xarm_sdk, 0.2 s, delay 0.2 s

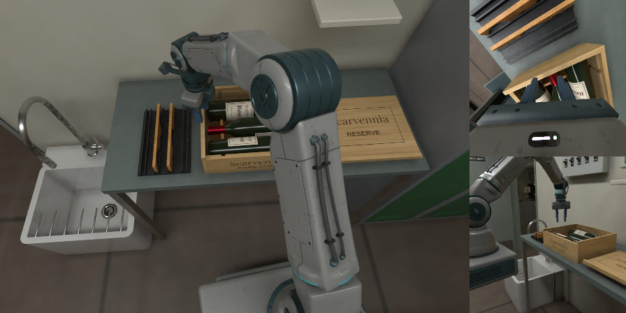R 630 141 151, 0 -1 -100, 88 -48 1, 39. Base. Camera 108 137 824, 47 -8 -88, -19 -98 -1
arm.set_servo_cartesian([629.7, 141.5, 151.4, 179.6, 0.4, 61.6])
arm.set_gripper_position(304)
base.move(0.0, 0.0, 0.0)

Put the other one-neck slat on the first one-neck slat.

arm.set_servo_cartesian([630.3, 170.6, 151.3, 179.2, 0.5, 44.6])
